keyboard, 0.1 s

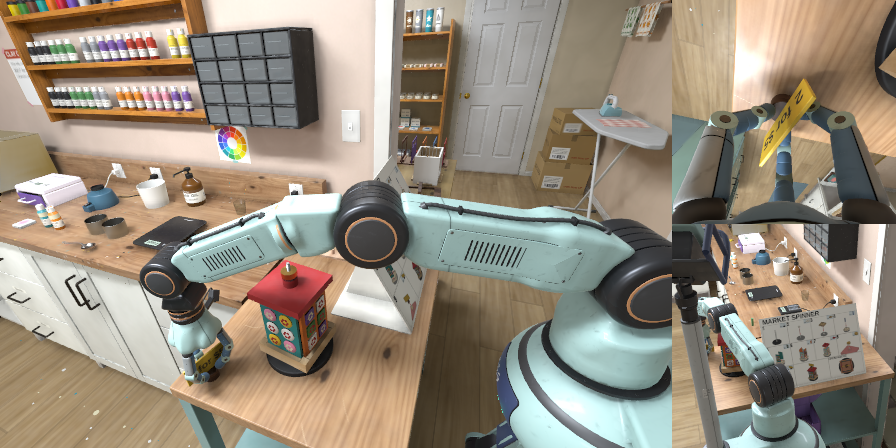R -293 569 429, 0 100 -1, 81 -1 -58, 23, tips 0 -20 147, 17 10 146, -17 10 146. Base. Camera 603, -2 49 87, 100 5 0

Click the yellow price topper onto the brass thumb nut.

> x2 thumb 0 3 0 index -2 -1 0 middle 2 -2 0
